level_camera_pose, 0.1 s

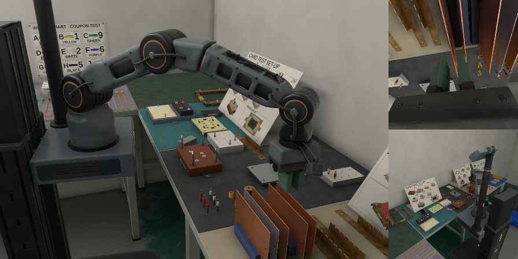R 217 423 660, 0 100 0, -95 0 -30, 16. Base. Camera 557, 0 40 92, 100 1 0
R554606415500600500405500470016 B500500500

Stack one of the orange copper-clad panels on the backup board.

R554610415500600501405500470016
